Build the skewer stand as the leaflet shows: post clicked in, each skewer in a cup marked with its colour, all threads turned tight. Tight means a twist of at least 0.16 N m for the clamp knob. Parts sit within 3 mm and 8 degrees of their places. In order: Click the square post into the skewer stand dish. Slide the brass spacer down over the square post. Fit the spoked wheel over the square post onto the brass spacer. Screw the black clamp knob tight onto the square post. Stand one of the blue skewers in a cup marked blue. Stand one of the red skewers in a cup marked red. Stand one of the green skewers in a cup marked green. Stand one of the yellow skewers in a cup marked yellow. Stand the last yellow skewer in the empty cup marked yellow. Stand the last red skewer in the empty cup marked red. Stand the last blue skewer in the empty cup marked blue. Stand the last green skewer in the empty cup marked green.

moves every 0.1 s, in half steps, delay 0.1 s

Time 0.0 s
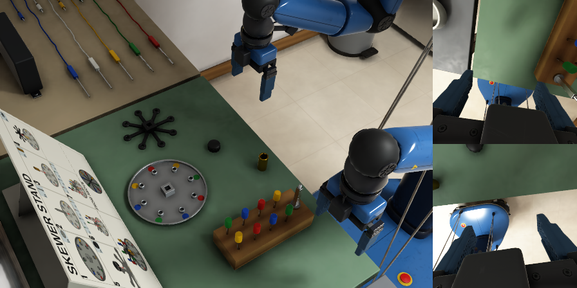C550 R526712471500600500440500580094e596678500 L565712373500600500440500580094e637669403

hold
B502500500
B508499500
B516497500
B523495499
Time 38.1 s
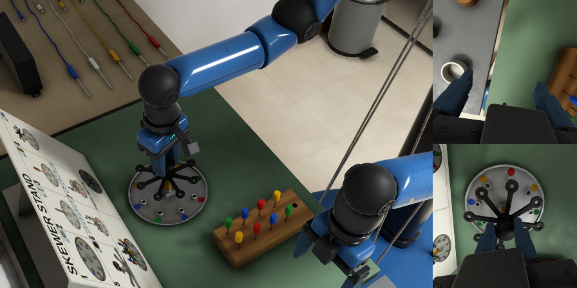C550 R479716412500600500571500571028e543655460 L551709349486599490441500580094e626672393

R500502498500616500500
R500502498500616500500
R498502498500618500500
R498502498500618500500
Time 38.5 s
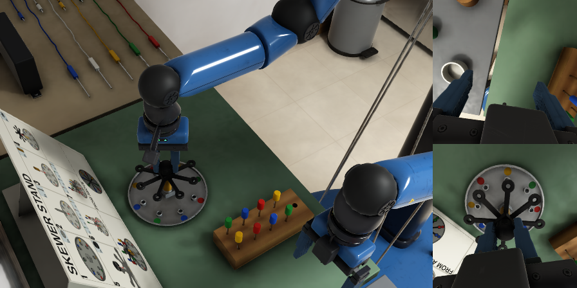C550 R479716412500600500600500490028e543655460 L551709349486599490441500580094e626672393

R498502498500608500512
R498502500500568500500
R498502500
hold
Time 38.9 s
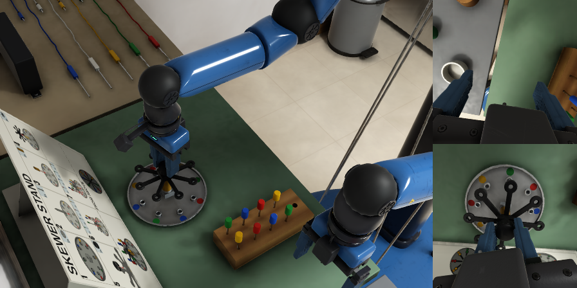C550 R479716412500600500574500433028e543655460 L551709349486599490441500580094e626672393

R498502500500500500500
hold
R500498500500492500500
R500498500500452500500
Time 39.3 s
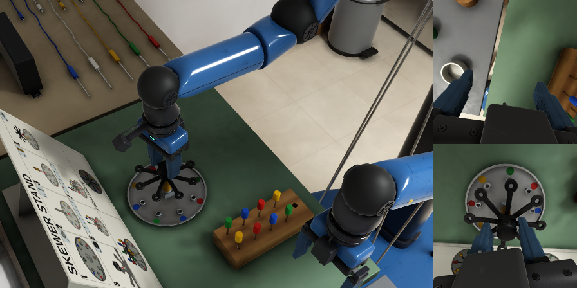C550 R479716412501600500574500433040e543655460 L551709349487599490441500580094e626672393

R500498500500412500500
R500498500500392500500
R500500500500390500500
R500500500498390500500
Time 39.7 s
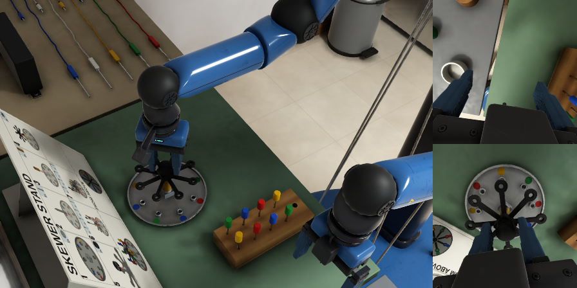C550 R479716412500600500600500503040e543655459 L551709349486599490441500580094e626672393

R502500500498388500500
R502498500500390500500
R500498500500390500500
R500500500500390500500
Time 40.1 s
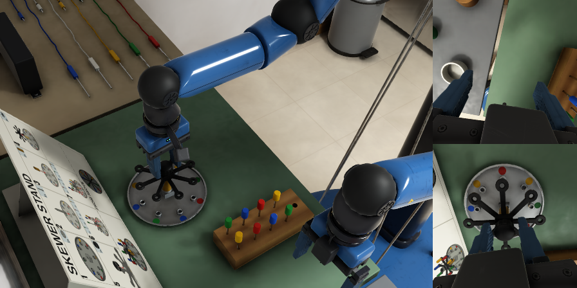C550 R479716412500600500572500569040e543655460 L551709349486599490441500580094e626672393

R500500502500390500500
R500500502500390500500
R500500500500390500500
R502500500500388500500
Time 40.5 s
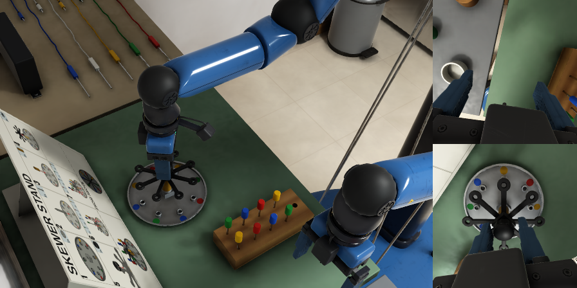C550 R479716412500600500496500600040e543655460 L551709349486599490441500580094e626672393

R500498500500388500500
R500498500500390500500
R500498500500390500500
R500500500500390500500
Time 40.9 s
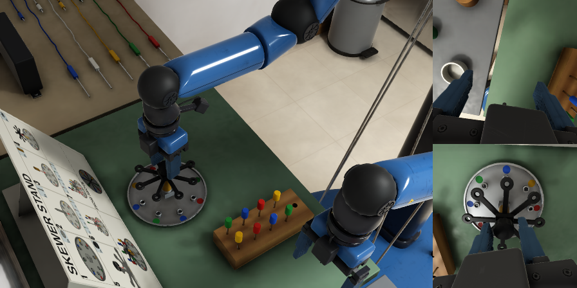C550 R479716412500600500423500563040e543655460 L551709349486599490441500580094e626672393

R500500500500390500500
R500500500500390500500
R502498500500390500500
R502498500500390500500
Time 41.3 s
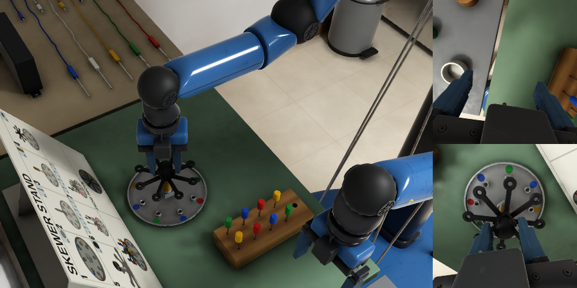C550 R479716412500600500401500485040e543655459 L551709349486599490441500580094e626672393

R500500502500388500500
R500500502500388500500
R500500500498390500500
R500500500498390500500
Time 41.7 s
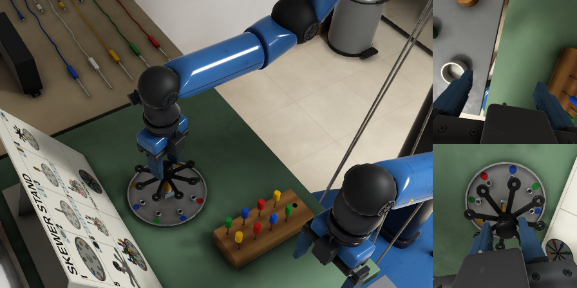C550 R479716412500600500455500411040e543655460 L551709349486599490441500580094e626672393

R500500500500390500500
R500498500500390500500
R500498500500398500460
R500498500500436500500
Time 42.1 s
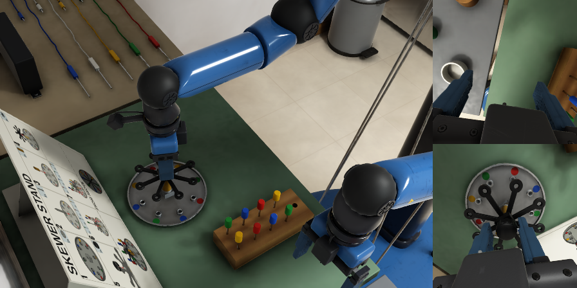C550 R479716412501600500526500403040e543655460 L551709349486599490441500580094e626672393

R502500500500478500500
hold
R500500502
hold
hold
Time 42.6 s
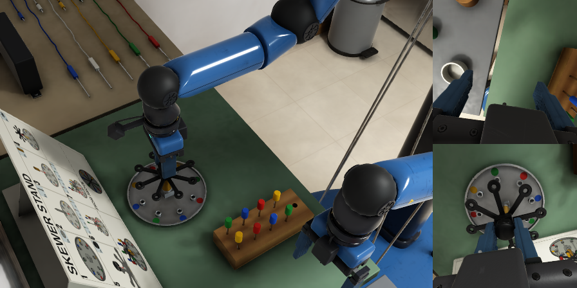C550 R479716412501600500543500410029e543655459 L551709349486599490441500580094e626672393

hold
R500500502500546500500
R500500502500594500500
R500500502500610500500
R500500502500610500500
